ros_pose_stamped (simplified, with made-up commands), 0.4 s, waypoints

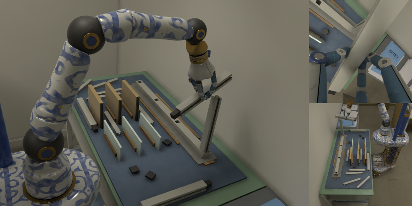R 610 -22 345, 36 -2 -93, 15 -99 8, 15, tips 0 -30 146, 5 7 147, -5 7 146. Base. Camera 6 -690 818, 44 74 -51, 88 -46 9
pose: {position: {x: 0.6099, y: -0.0215, z: 0.3447}, orientation: {x: 0.980, y: 0.080, z: 0.179, w: 0.026}}
gripper: {position: 0.0151}
thumb: {thumb_x: 0.0000, thumb_y: -0.0300, thumb_z: 0.1458}
index: {index_x: 0.0046, index_y: 0.0067, index_z: 0.1467}
middle: {middle_x: -0.0050, middle_y: 0.0068, middle_z: 0.1463}
base: {forward: 0.0000, left: 0.0000, turn_left: 0.000}

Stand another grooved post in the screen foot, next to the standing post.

pose: {position: {x: 0.6286, y: 0.0712, z: 0.3205}, orientation: {x: 0.910, y: 0.171, z: 0.377, w: 0.015}}
gripper: {position: 0.0307}
thumb: {thumb_x: 0.0000, thumb_y: 0.0032, thumb_z: 0.1285}
index: {index_x: -0.0301, index_y: -0.0172, index_z: 0.1086}
middle: {middle_x: 0.0289, middle_y: -0.0162, middle_z: 0.1099}
base: {forward: -0.0002, left: -0.0002, turn_left: 0.000}
